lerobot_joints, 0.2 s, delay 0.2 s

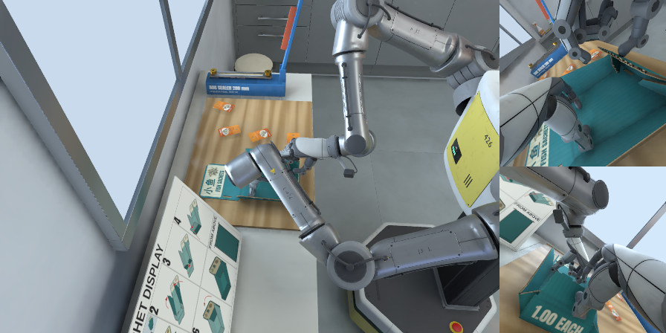R joints 117 29 -114 121 -141 85 -43, 593 -35 96, 49 -5 -87, 87 -7 49, 25, tips 15 23 122, 16 81 124, 6 47 81, -11 44 72. L joints 63 22 -43 78 83 -77 -38, 690 -28 18, 0 -2 -100, 4 100 -2, 23, tips 15 -24 122, 17 -79 123, 7 -47 81, -11 -43 71. Torso joints 585. Base. Camera 623 670 932, 7 -64 -76, -100 -8 -3
{"right_j1.pos": 116.7, "right_j2.pos": 28.7, "right_j3.pos": -114.0, "right_j4.pos": 120.7, "right_j5.pos": -140.5, "right_j6.pos": 85.1, "right_j7.pos": -43.4, "right_grip.pos": 24, "right_thumb_x.pos": 15.2, "right_thumb_y.pos": 23.1, "right_thumb_z.pos": 121.5, "right_index_x.pos": 16.4, "right_index_y.pos": 81.1, "right_index_z.pos": 123.8, "right_middle_x.pos": 6.5, "right_middle_y.pos": 47.0, "right_middle_z.pos": 80.7, "right_ring_x.pos": -10.9, "right_ring_y.pos": 43.8, "right_ring_z.pos": 71.6, "left_j1.pos": 62.8, "left_j2.pos": 22.4, "left_j3.pos": -42.5, "left_j4.pos": 77.9, "left_j5.pos": 82.7, "left_j6.pos": -77.3, "left_j7.pos": -37.8, "left_grip.pos": 22, "left_thumb_x.pos": 15.3, "left_thumb_y.pos": -23.6, "left_thumb_z.pos": 122.0, "left_index_x.pos": 16.8, "left_index_y.pos": -78.7, "left_index_z.pos": 123.3, "left_middle_x.pos": 6.6, "left_middle_y.pos": -47.0, "left_middle_z.pos": 80.6, "left_ring_x.pos": -10.6, "left_ring_y.pos": -43.5, "left_ring_z.pos": 71.0, "t1.pos": 585.0, "forward.pos": 0.0, "left.pos": 0.0, "turn_left.pos": 0.0}

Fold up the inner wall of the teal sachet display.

{"right_j1.pos": 118.1, "right_j2.pos": 24.0, "right_j3.pos": -108.9, "right_j4.pos": 132.0, "right_j5.pos": -135.4, "right_j6.pos": 96.6, "right_j7.pos": -35.7, "right_grip.pos": 24, "right_thumb_x.pos": 15.2, "right_thumb_y.pos": 23.1, "right_thumb_z.pos": 122.5, "right_index_x.pos": 16.0, "right_index_y.pos": 81.2, "right_index_z.pos": 123.8, "right_middle_x.pos": 6.7, "right_middle_y.pos": 47.0, "right_middle_z.pos": 79.9, "right_ring_x.pos": -10.9, "right_ring_y.pos": 44.0, "right_ring_z.pos": 71.7, "left_j1.pos": 62.3, "left_j2.pos": 22.3, "left_j3.pos": -42.5, "left_j4.pos": 77.7, "left_j5.pos": 82.7, "left_j6.pos": -76.8, "left_j7.pos": -38.2, "left_grip.pos": 24, "left_thumb_x.pos": 15.3, "left_thumb_y.pos": -22.1, "left_thumb_z.pos": 123.7, "left_index_x.pos": 16.8, "left_index_y.pos": -77.7, "left_index_z.pos": 123.4, "left_middle_x.pos": 6.6, "left_middle_y.pos": -47.0, "left_middle_z.pos": 80.7, "left_ring_x.pos": -10.7, "left_ring_y.pos": -43.5, "left_ring_z.pos": 71.6, "t1.pos": 584.5, "forward.pos": 0.0, "left.pos": 0.0, "turn_left.pos": 0.0}
